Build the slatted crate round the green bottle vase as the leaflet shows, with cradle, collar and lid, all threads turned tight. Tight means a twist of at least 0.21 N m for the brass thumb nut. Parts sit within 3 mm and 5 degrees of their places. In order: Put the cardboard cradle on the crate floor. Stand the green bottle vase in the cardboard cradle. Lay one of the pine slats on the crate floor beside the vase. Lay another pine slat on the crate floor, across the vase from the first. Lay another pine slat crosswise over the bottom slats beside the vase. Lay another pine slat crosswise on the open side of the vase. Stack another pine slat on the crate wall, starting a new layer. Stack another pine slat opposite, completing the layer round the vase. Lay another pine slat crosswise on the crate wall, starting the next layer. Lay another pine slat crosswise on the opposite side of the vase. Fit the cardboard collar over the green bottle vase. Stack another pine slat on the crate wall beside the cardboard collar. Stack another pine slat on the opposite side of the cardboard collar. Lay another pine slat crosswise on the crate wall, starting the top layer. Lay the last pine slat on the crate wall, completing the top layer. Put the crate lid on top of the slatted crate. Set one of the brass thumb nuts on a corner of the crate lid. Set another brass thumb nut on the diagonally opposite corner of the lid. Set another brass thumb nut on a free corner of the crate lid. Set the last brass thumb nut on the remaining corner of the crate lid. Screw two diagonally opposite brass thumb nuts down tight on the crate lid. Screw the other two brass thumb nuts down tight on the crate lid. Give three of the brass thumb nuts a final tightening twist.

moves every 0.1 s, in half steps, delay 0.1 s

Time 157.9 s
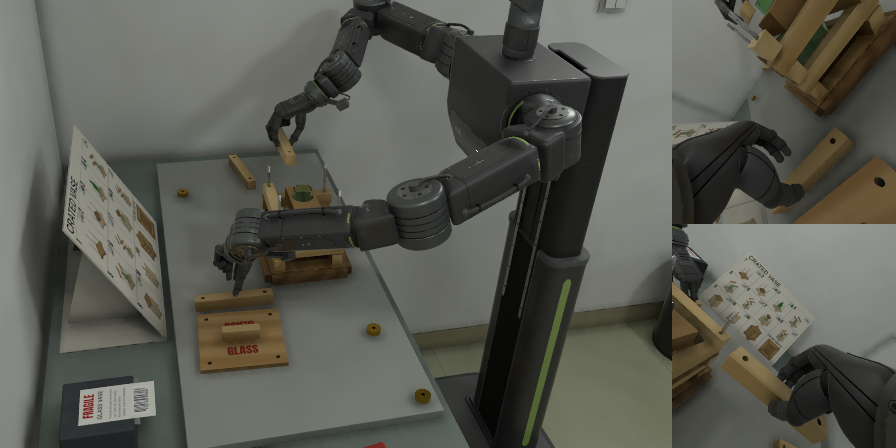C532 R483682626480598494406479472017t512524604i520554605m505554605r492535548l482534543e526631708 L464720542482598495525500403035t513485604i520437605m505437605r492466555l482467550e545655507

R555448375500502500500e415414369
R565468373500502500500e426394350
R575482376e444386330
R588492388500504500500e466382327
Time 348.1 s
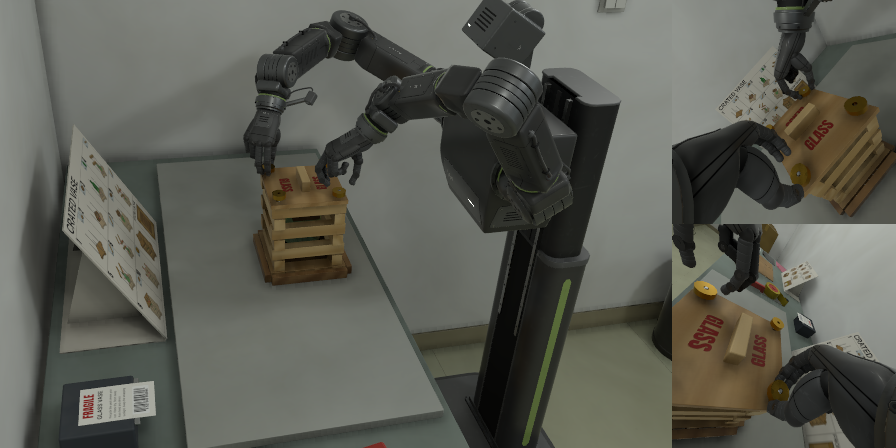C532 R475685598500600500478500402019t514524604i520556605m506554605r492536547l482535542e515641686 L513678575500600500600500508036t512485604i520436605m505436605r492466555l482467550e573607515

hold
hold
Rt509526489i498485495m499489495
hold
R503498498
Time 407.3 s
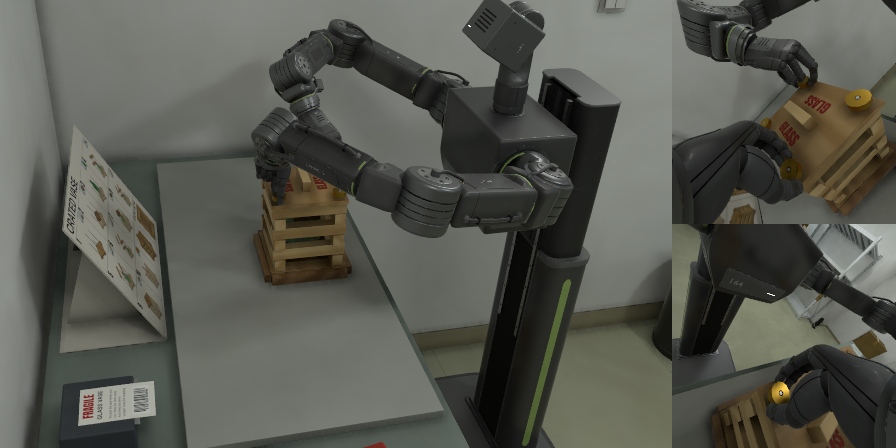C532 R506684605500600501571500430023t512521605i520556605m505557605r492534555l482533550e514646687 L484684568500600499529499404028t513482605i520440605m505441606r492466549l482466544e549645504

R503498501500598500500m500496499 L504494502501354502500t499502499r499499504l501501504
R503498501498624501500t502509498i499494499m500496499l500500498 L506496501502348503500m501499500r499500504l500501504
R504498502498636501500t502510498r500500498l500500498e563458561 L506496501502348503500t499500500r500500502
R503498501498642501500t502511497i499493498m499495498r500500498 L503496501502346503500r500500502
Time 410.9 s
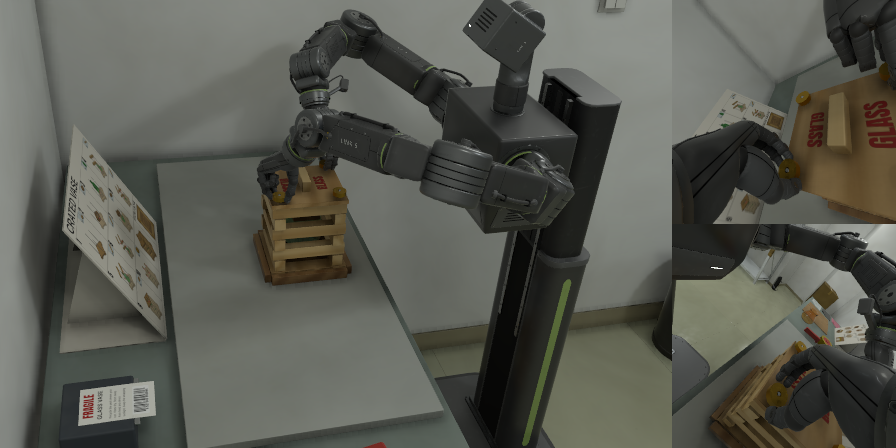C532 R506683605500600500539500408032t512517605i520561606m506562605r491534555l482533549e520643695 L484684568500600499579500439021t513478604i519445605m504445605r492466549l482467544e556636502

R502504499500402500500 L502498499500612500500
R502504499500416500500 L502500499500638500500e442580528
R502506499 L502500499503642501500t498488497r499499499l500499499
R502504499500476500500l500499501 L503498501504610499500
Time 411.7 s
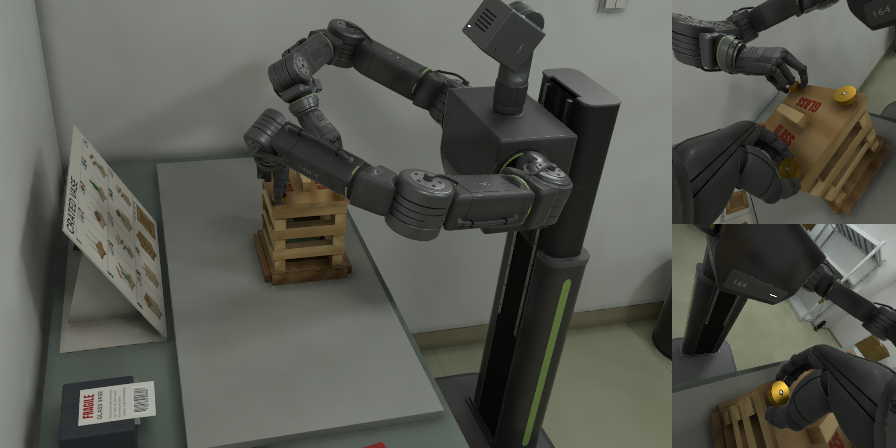C532 R506684605500600500576500435032t512517605i520561606m506562605r491534555l482532550e514646686 L484684568500600500500500400020t512478604i520444605m505445605r491464547l482465543e545651508

Lt499493498m500504498
Li500505499
Lm500503499
Rt500505500i500493500m500495500 Lt500496499i500502499m500502499
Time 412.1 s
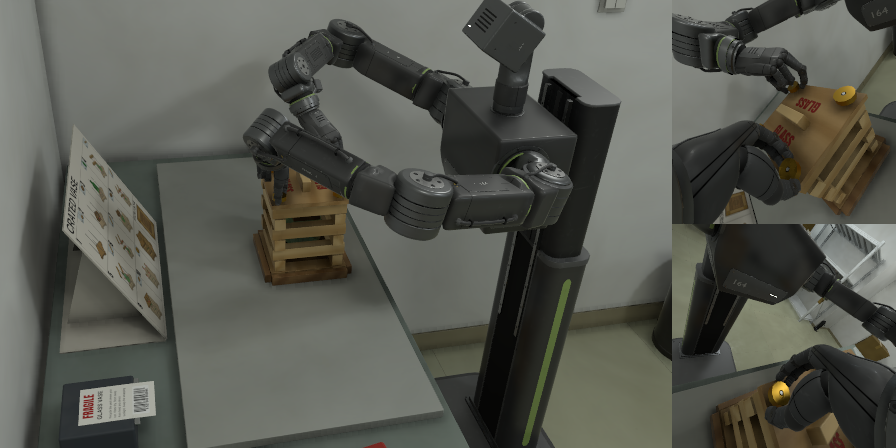C532 R506684605500600500576500435032t512517605i520561606m506562605r491534555l482532550e514646686 L484684568500600500500500400021t512478604i520445605m505445605r491464547l482465543e545651508

R503498501500502500500 L503498501500496500500t500499500i499500500m500500501e503494501
R503498501500504500500t500505500i500493499m500495500 L503496501500490500500t500501500i499499500m500499500e507492495
Rt500505500i500497499m500495500 L503494501500480500500t500501500i499498500m500498500e512488489
R503498501500510500500t501500500m500495500 L503492501500452500500t500502500i500498500m500498500
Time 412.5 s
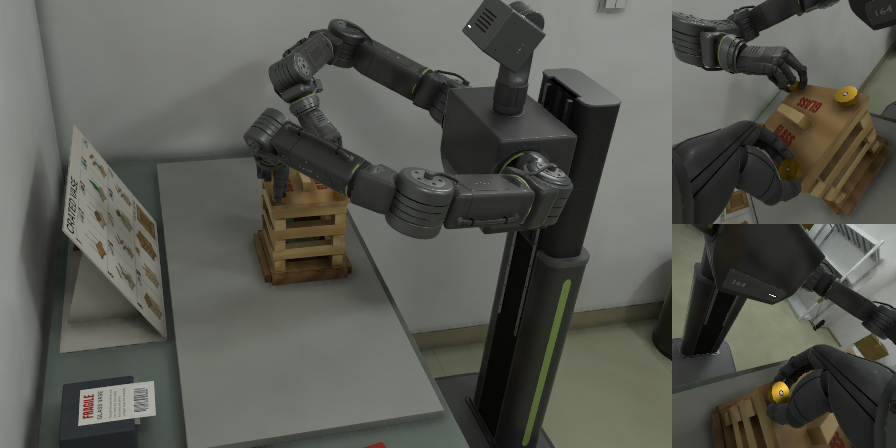C532 R506684605500600500575500434023t512521605i521556606m506557606r491534555l482532550e514646686 L484684568500600500504500400024t512480604i520443605m505444605r491464547l482465543e545649507

R503498501500518500500t501504499i499496499m500499499 L503492501498414501500t500503500i500497500m500497500
R503498501500546500500t501509498i499494499m500497498r500500499l500501498 L503494498498380501500t500504500i500497500m500497500e561432461
R501498502500582500500t501510498r500500497l501500498 L504494499501358502500t500502500m500496500r500501502l500500501
R503498501500612500500l501500498e551476564 L506494501502350503500i500498500r500501505l500500503e559376515
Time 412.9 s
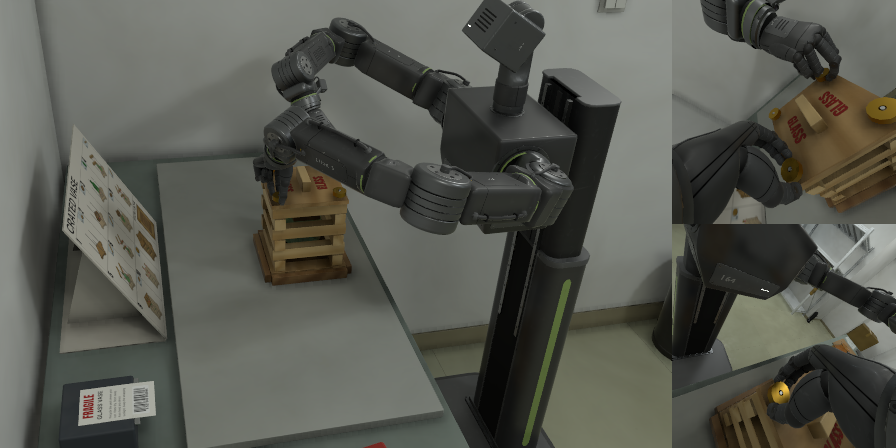C532 R506684605500600501561500420021t511522605i521555606m506556605r491534554l482533549e516645690 L484684567501600498555497416031t512484604i520440605m505440605r491465548l482465543e553641502

R503498501500632500500t502511497i498493498m499496499l501500498 L505494504502348503500t501500500l500501503
R503498501498640501500t503512497i498492498m499495499r500500498l501500498 L504496502502348503500l501502504
R503498501498642501500m500494498r500500498 L502498499501346504500r500500502l501501503e513384615
R503498501498642501500t503512497i499491498m500494498r500500498l500500498 L499498496499344506500l500500501
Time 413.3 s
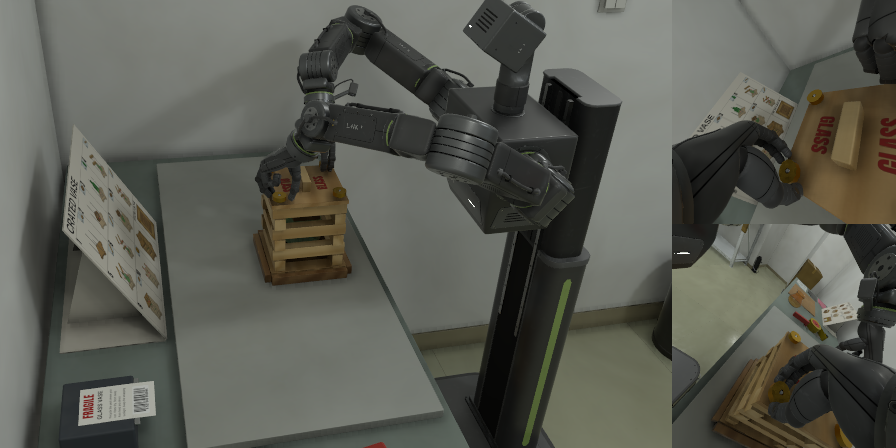C532 R506685605500600502493502400020t511523604i520555606m505556605r492534551l483533547e525639699 L485683568503600500598497482032t512484604i520439605m505438605r491466552l482467548e559621512

R503498501498642501500r500500498l500500498e542410481 L498496497498342504500r500500502l500500501e476444631
R503498501497644502500i498491497r500500498 L498496497496342505500l500501502
R503498501498644504500 L499498498495344503500e455490640
R503498501498646504500t504512497r500501498l500501499e515396395 L503502501495370503500r500500501
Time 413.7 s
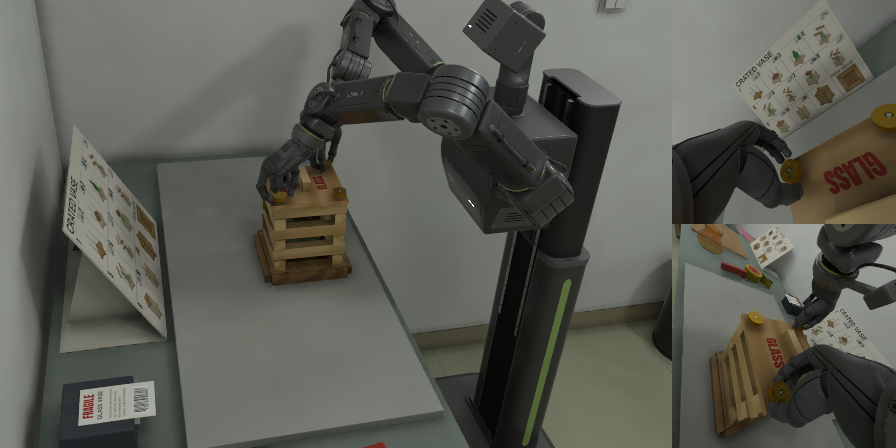C532 R506685605502600501426502433020t511523604i520555606m505556605r492534549l482533545e531625694 L484684567501600502579498561032t512484604i520439605m505438605r491466554l482467550e554614531

R503498501501646504500 L504504502497414502500
R503498501501622504500 L507504503
R503498498501582504500
hold
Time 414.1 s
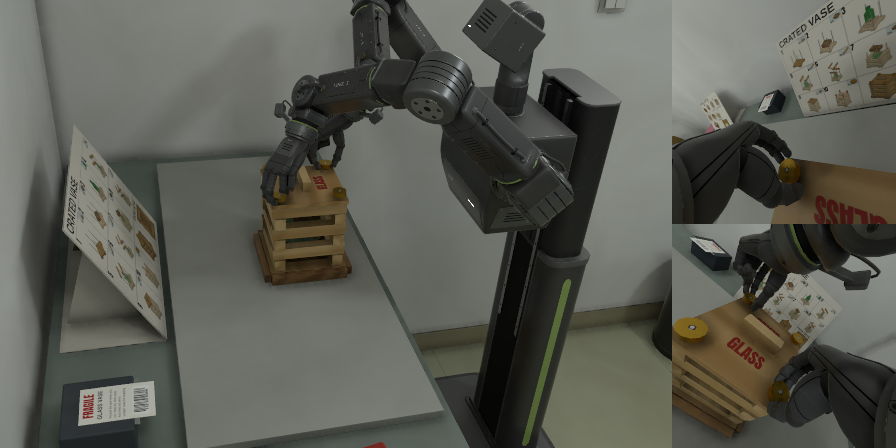C532 R506684605501600499400501494020t512523604i520556606m505555605r492535548l482534544e532612678 L484684568500600501551499586032t512484604i520439605m505438605r491466555l482467550e551614541

R503498501r500501499l500501499 L503500501497498499500
hold
hold
L502498499500500500500
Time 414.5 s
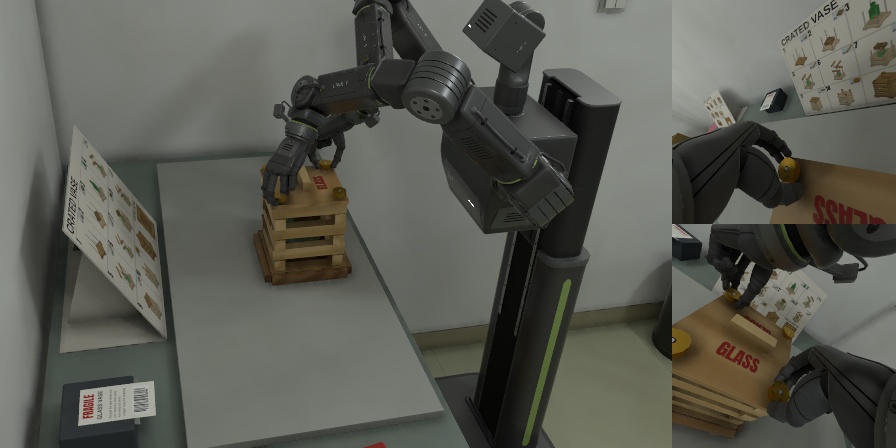C532 R506684605500600499400500501020t513523604i520555606m505555605r492535547l482535543e532611676 L484684568500600500550500586032t512484604i520439605m505438605r491466555l482467550e551614542

L503498501
Rt501513497r500501499
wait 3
R504498499500498500500t501511497i499492498m500496499 L503498501500502500500t500498500i500501500m500502500
R504496499500494500500t500504499i500497499m500498499 Lt500495500i500505500m500505500
R504494499500484500500t500499500i500501500m500501500 L503498501501504502500m500505500
R503492501501472502500e502510528 L503498501501506502500t500496500i500505500m500505500
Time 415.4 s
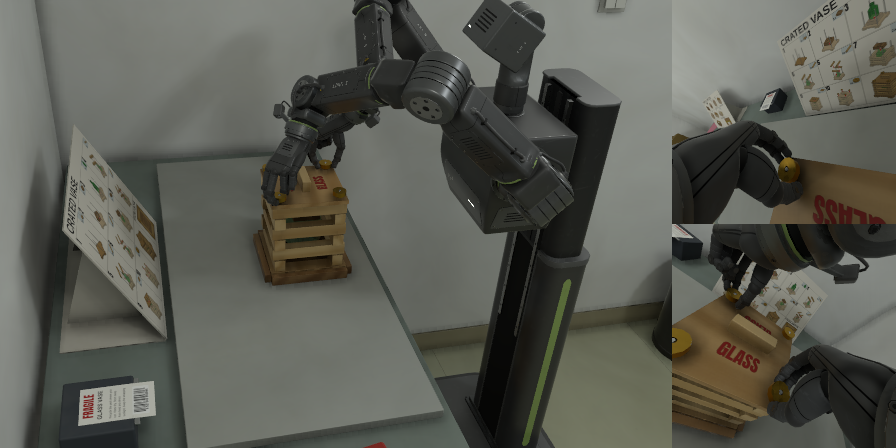C532 R506684605500600499400500499021t512522605i521556606m505556605r492536547l482535543e532611676 L484684568501600500551500586026t513481604i520441605m505441605r491466555l482467550e551614542

R502490499500446500500t500498500i499501500m500502500e502526552 L504498499501514502500t500496500i500505500m500501500
R502492499500422500500t500498500i500502500m500502500 L504500499500528500500t500501500i500505500
R503494501500406500500t500495500i500504500m500504500 L503500501500554500500t500497499i500502499m500504498
R503496501498398501500t500496500i500504500m500505500r500499501l501498502 L503500501500582500500t500492498i499504498m500506498r500500498l501499498
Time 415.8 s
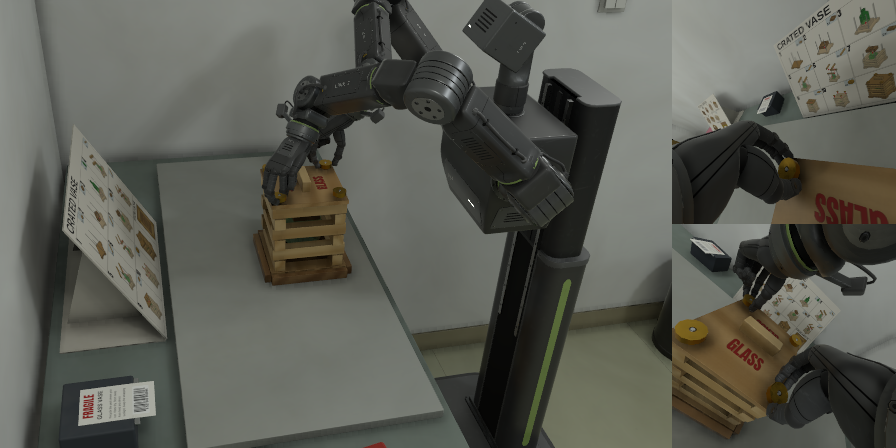C532 R506683605501600500404501471026t512520605i520559606m505559605r492536547l482535543e532617686 L484684568500600500559500581023t513480605i520444606m505443606r491466555l482467550e552614539

R503496501498394501500m500503500r500498505l500498504e492576581 L503498501500602500500t500493499i499503499m500504499e518518395
R502498499498392501500i500501500r500499504 L504498499500612500500t500492498i499504499m500504499r500500498
R500498500498392501500r500499506 L504498499501614502500t501491498m500505498r500500498l500500498
R500498500498392501500l500500501 L502498499501614502500t501490498i500506499m500506498r500500498e520546392
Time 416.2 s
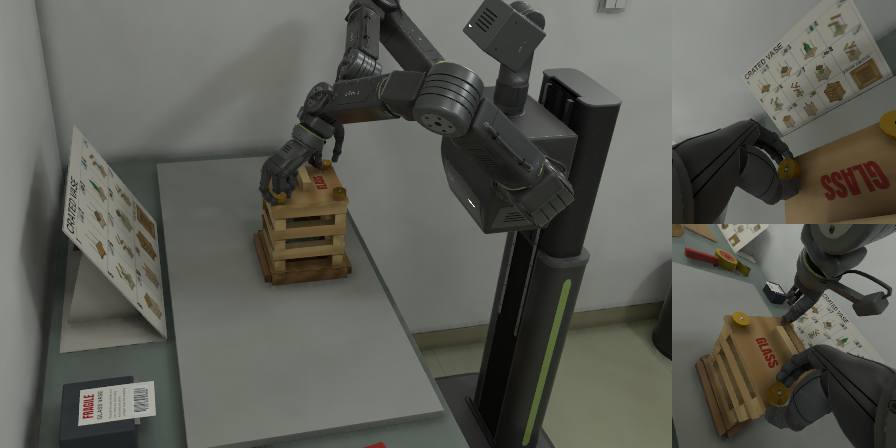C532 R506683605501600501435501424033t512517605i520562606m505562605r492535551l482533546e530628697 L484684568501600500591500540022t513478604i519444605m505443605r491466553l482467548e555617522

R500498500498392501500r500499504l501500501 L503498501501616502500t501489497i500506498r500500498l500500498
R500498500497392499500l501500501 L503498501501616502500m500506498r500500498l500500498
R500498500497392499500l500500501 L502498499501616502500t501488497r500500498
R503498501497392499500l500500502e455546473 L502498499501616502500r500499498l500499498
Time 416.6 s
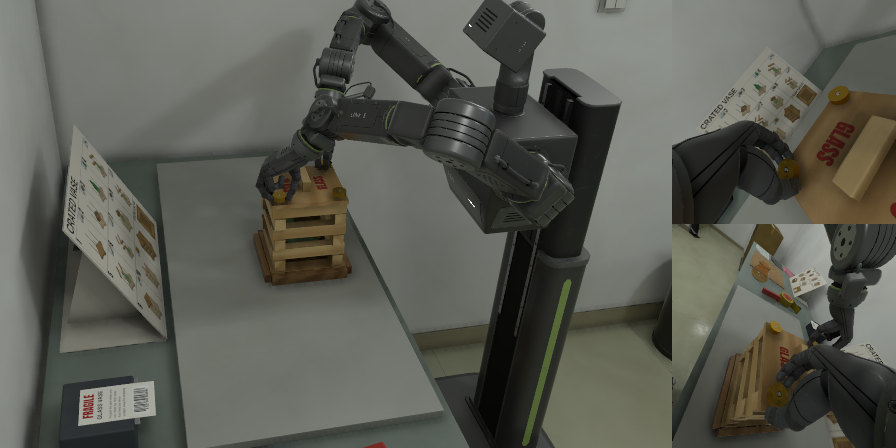C532 R506683605500600501487501401033t512517605i520562606m505562605r492533555l482533548e525638699 L484684568501600500598499480021t512478604i520445605m505444605r491466550l482467545e558626508

R503498501497392499500 L502498499501616502500
R503498501497390499500l500500502 L500498500501616502500i499505499r500499498l500499498
R503500501499390498500e449522436 L500498500503616501500e458590492
R503504501499396498500 L500498500503618501500
